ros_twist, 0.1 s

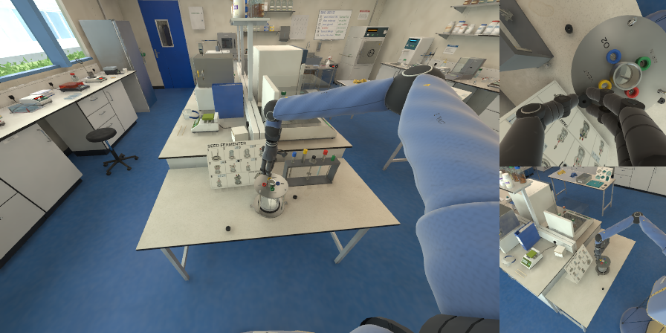R 835 -206 1002, 1 0 -100, -80 60 0, 11, tips 0 -18 175, 15 15 177, -15 16 177. Base. Camera 143 -16 1638, 76 -9 -65, -12 -99 0

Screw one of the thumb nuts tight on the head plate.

twist: {linear: {x: -0.004, y: -0.004, z: 0.003}, angular: {x: 0.00, y: 0.05, z: -1.90}}
gripper: {position: 0.000}
thumb: {thumb_x: 0.000, thumb_y: 0.000, thumb_z: 0.000}
index: {index_x: 0.000, index_y: 0.009, index_z: 0.001}
middle: {middle_x: 0.000, middle_y: 0.009, middle_z: 0.010}
cmd_vel: {linear: {x: 0.000, y: 0.000}, angular: {z: 0.00}}
